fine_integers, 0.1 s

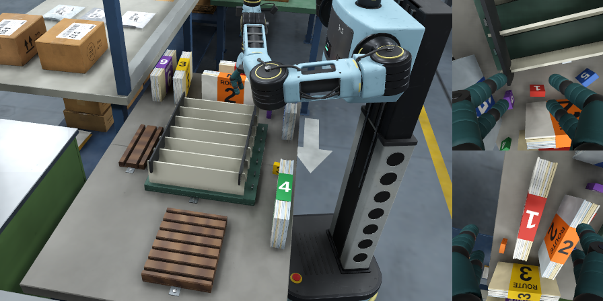R 312 -345 182, 0 0 -100, 0 100 0, 112, tips 19 -66 131, 19 66 131, -19 66 131, -19 -66 131. L 343 -96 120, 0 2 -100, 89 -46 -1, 48, tips 19 32 130, 19 -32 131, -19 -32 131, -19 32 131. Base. Camera 533 1074 811, -8 -78 -62, -100 8 2
31221,-34505,18158,2,-31391,32,11170,1858,-6587,13115,1857,6573,13120,-1857,6572,13120,-1857,-6571,13121,34307,-9598,12014,-26683,-16268,-89,4839,1853,3237,13039,1857,-3222,13080,-1857,-3220,13056,-1857,3224,13069,0,0,0

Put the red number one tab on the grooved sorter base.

31212,-34507,18152,2,-31392,21,11170,1858,-6583,13117,1857,6567,13123,-1857,6567,13123,-1857,-6567,13123,34280,-14583,9380,-26999,-16081,-49,4829,1853,3255,13042,1857,-3253,13084,-1857,-3251,13060,-1857,3256,13072,3,-8,4
